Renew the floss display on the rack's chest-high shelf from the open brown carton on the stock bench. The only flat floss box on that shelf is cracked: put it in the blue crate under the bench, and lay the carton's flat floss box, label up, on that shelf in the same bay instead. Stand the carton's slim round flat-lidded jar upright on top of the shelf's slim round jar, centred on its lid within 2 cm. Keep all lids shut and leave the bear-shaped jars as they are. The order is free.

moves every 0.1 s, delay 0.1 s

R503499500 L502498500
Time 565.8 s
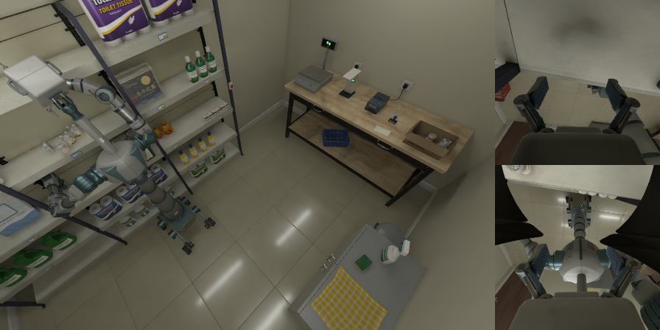C555 R211683491499600499561501579096e280669505 L114844439501600499561500579096e166796379

L512498492
L528498481
L539498473
L543498470
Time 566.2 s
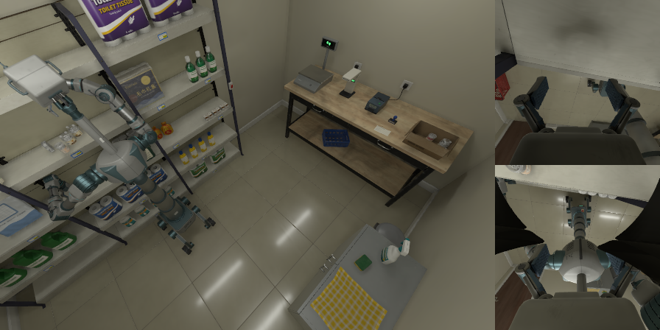C555 R210683491500600499561501579096e280669505 L121844434500600499561500579096e168796373

L543498470
R502499501 L542498471
L532498479
L516499491
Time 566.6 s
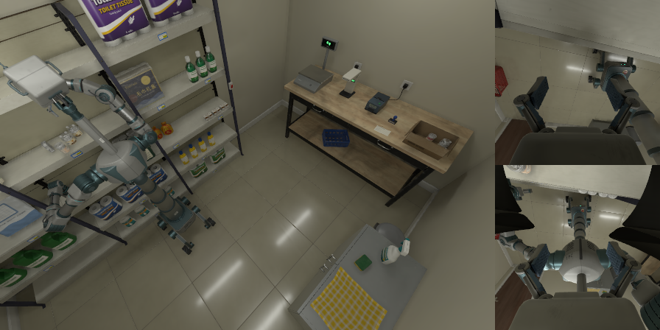C555 R211683490499600499561501579096e279669505 L138844421500600499561501579096e176789353

hold
hold
hold
hold
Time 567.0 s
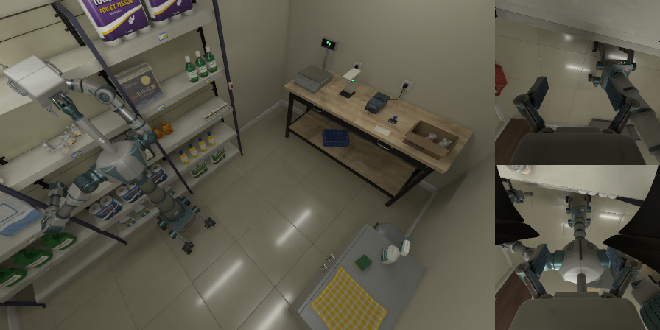C555 R211683491500600499561501579096e279669505 L140844420501600499561500579096e178787350

L502497499
L503496499
hold
R502499501
